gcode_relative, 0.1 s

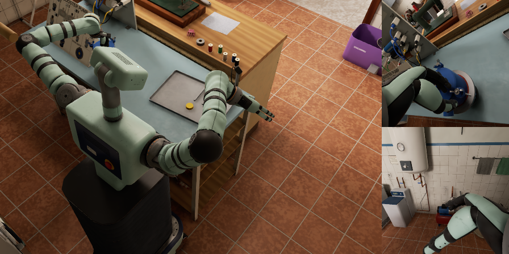R 370 -392 479, 68 -20 -71, -26 -96 2, 81, tips 13 -10 103, 18 89 104, 3 90 105. L 400 497 258, -16 -10 -98, -83 -53 19, 25, tips 13 -20 105, 20 -58 105, 6 -58 105. Base. Camera -447 -715 1438, 49 38 -79, 63 -78 1

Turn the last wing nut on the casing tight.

T2 G91 G1 X-2.2 Y-2.7 Z-0.3 A-0.1 B0.0 C12.9 S24.7
